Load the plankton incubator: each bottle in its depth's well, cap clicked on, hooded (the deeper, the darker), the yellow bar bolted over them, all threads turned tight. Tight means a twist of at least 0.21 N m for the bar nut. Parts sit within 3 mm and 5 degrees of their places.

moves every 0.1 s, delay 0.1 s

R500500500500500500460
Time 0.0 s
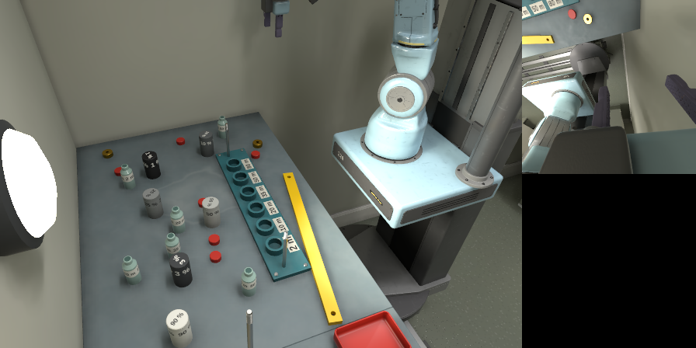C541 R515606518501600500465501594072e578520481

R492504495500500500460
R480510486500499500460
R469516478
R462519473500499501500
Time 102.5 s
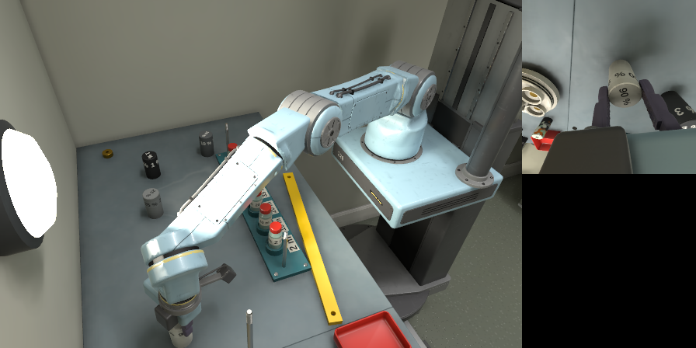C541 R470672341497600497423500564039e525597401

R512477514500504500500
R518479521500506500500
R523482526500507500500
R526482530500509500500
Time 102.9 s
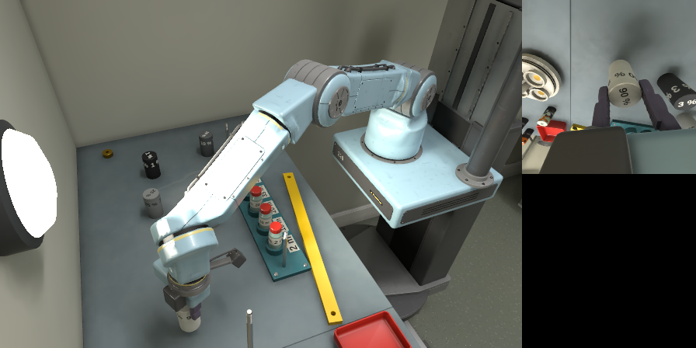C541 R476663348496600496428500569039e529577406

R528482533500510499500
R531481535501510499500
R531481536501510499500
R532482536500510500500
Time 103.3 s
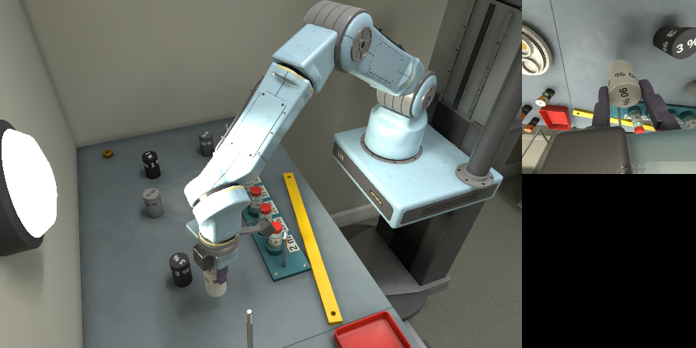C541 R488655362496600497439500579039e538557415

R531483536500510500500
R531483535501511499500
R531483535501511499500
R531485536500510500500
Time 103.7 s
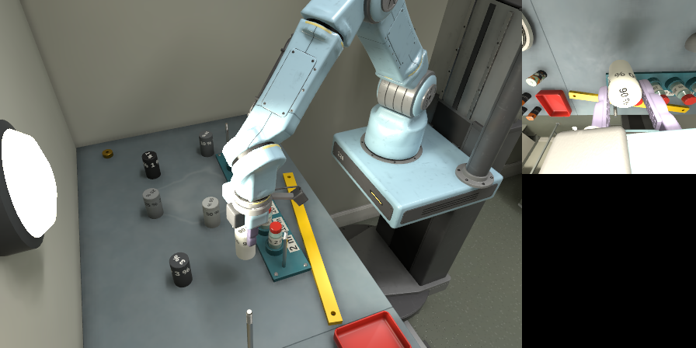C541 R502648378496600498453500588039e549542425

R530489534500510500500
R523498526501508499500
R513507515501504499500
R504509506
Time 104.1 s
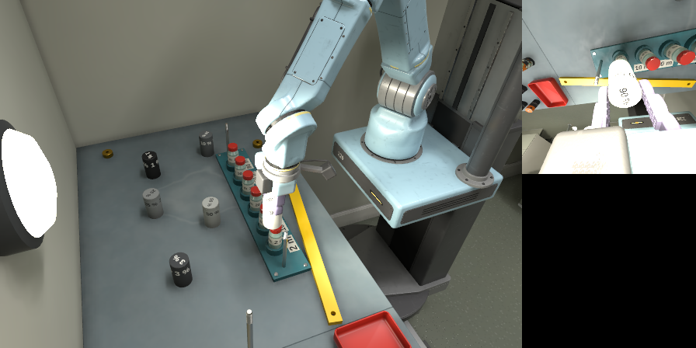C541 R513645390496600498464500593039e556535431

R501504502500501500500
hold
hold
R500503500
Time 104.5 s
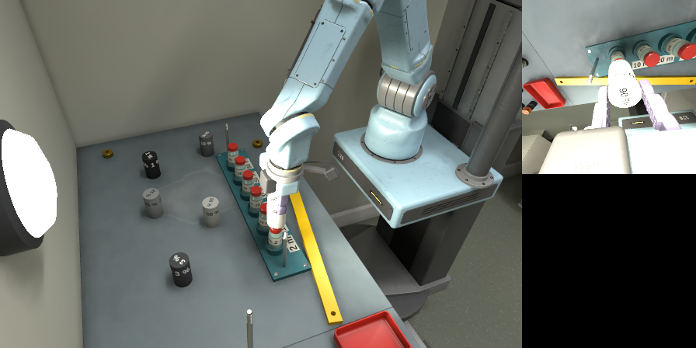C541 R513646391496600498465500594039e556535431

R500507500
R500511499500500501500
R500513499
R500518500
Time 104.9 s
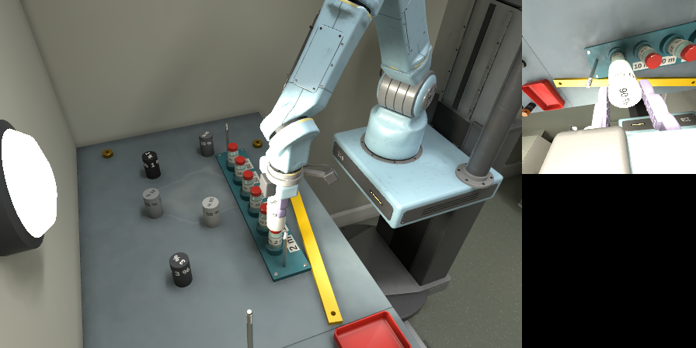C541 R513650391495600498465500594039e554537429

R499524500
R500526500
R500525500
R500518500
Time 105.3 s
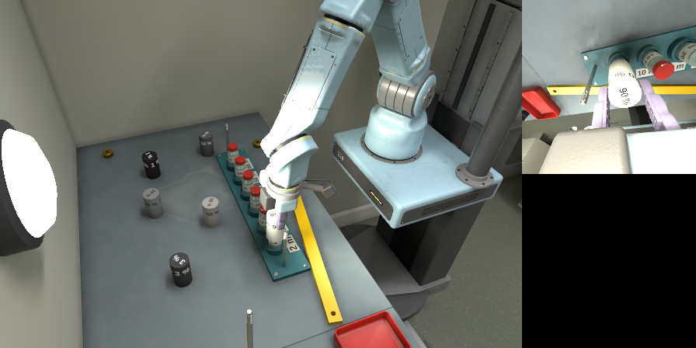C541 R513660391495600498465500594039e550542424

R500512500
R500505500
hold
hold
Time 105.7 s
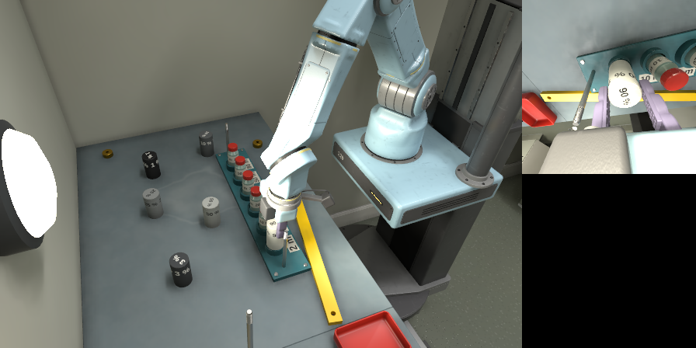C541 R513664391495600498465500594039e548544422

R500501500500500500511
hold
hold
hold
R500498499
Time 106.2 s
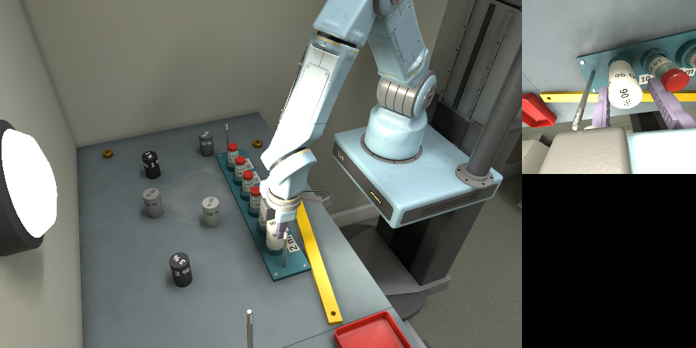C541 R513665391495600499465500594050e548544422

R501496498
R499490499
R496480502
R487478508500500499500
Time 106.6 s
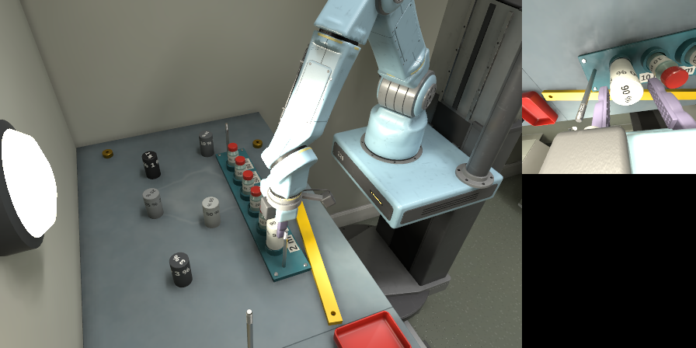C541 R513661391495600498465500594050e550542424

R473485516
R462494522501500498500
R459500525
R460504524500500499500
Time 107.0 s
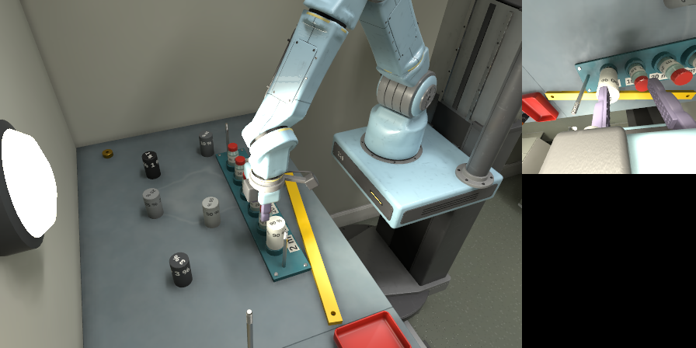C541 R501656398497600499465500594050e543542431

R459506524500500499500
R460507524501500498500
R461508523
R469510519
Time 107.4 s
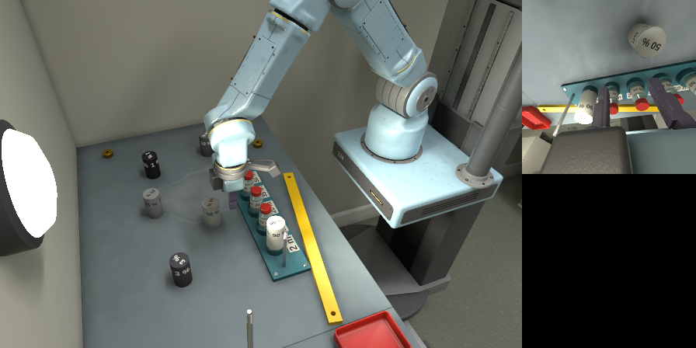C541 R483658408500600500465500594050e531548437

R481513512500500500500
R491511505
R496505501
hold
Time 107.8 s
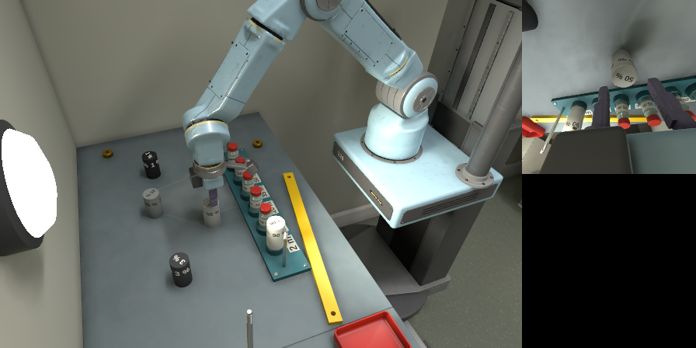C541 R476663413500600500465500594050e526552438

hold
hold
R501506501
R501512501
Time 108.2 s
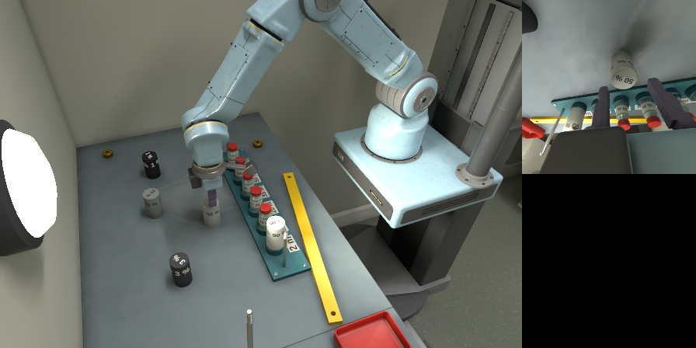C541 R476664413500600500465500594050e526552438

R500516500
R500516500
R499514501
R499511502
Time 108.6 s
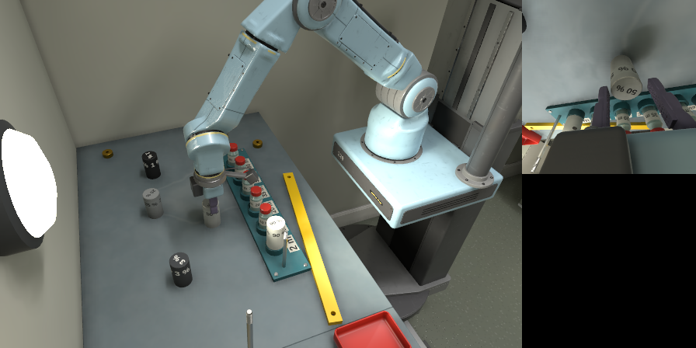C541 R476670413500600500465500594050e523556437

hold
hold
hold
hold
R500500500500500499486
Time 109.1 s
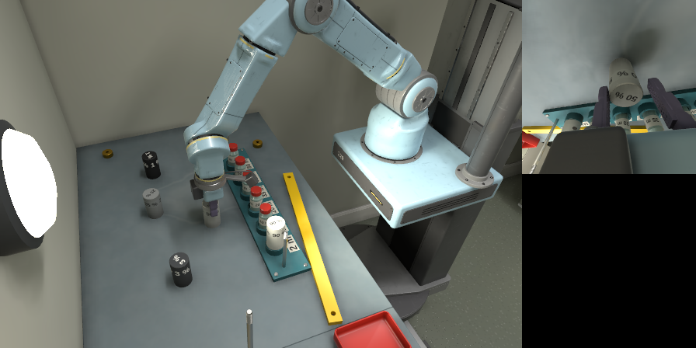C541 R476672414500600500465500594050e522557436

hold
hold
hold
hold
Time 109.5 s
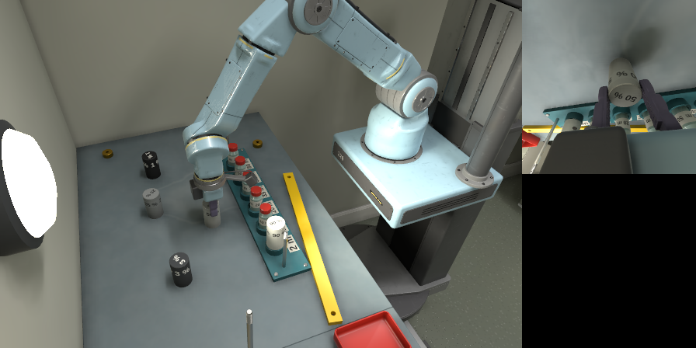C541 R476672414501600500465500594039e522557437

R500500500500500500495
R500498500
R501488500
R502475500
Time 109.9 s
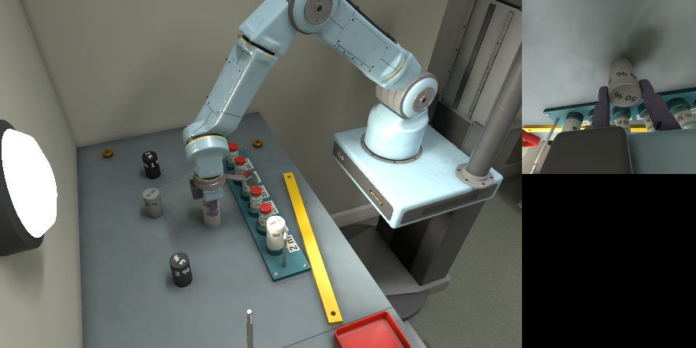C541 R476670413501600500465500594039e523556437

R508464499
R514459497
R524462494
R533468492
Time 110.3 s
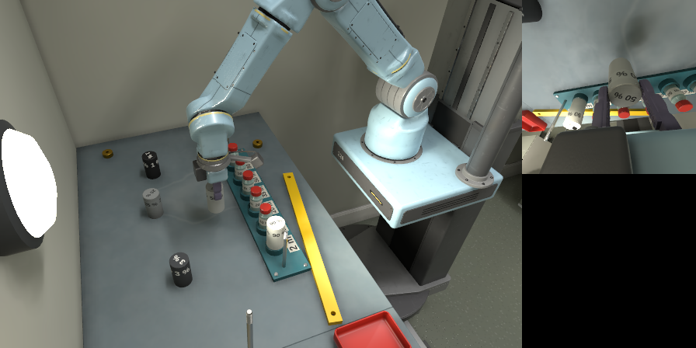C541 R482654412500600500465500594039e534545440

R539476490
R542482489
R542487489
R540491490
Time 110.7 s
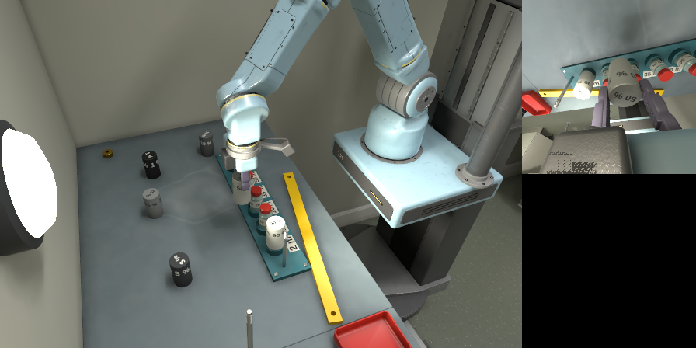C541 R499645408500600500465500594039e547535440

R529499493
R517507496
R506507499
hold
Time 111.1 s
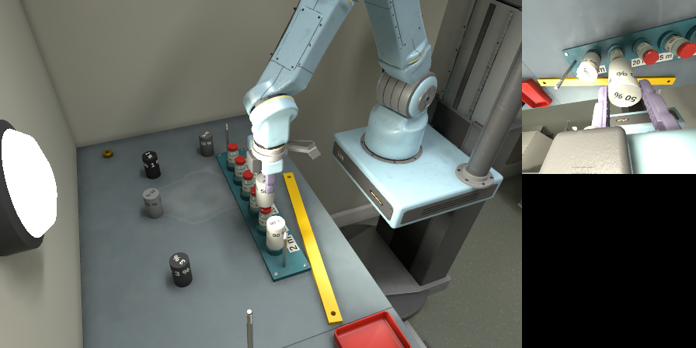C541 R508646406500600500465500594039e551534439

R500500500
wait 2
R500503499
R500507499
R500510500
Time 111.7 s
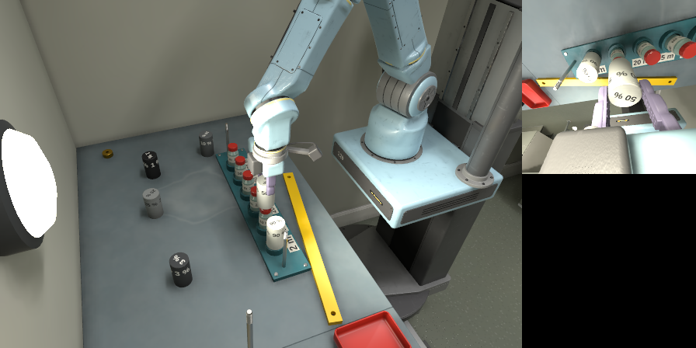C541 R508648406501600500465500594039e551534438

R500513500
R500519500
R500525500
R500526500
